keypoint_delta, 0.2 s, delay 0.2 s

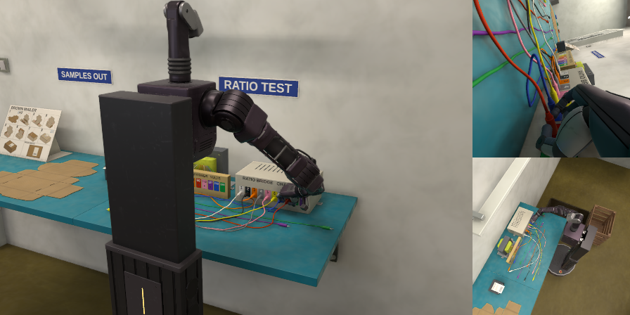R 206 685 1584, 6 80 59, -89 -23 39, 6, tips 17 27 89, 15 53 91, 6 38 52, -7 36 47, -18 35 41. Base. Camera 724, 0 30 95, 100 0 0

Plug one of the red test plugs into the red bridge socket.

R494500491503505493495503497t500500499i499503501m500500500r501500500l499500501 B500500500
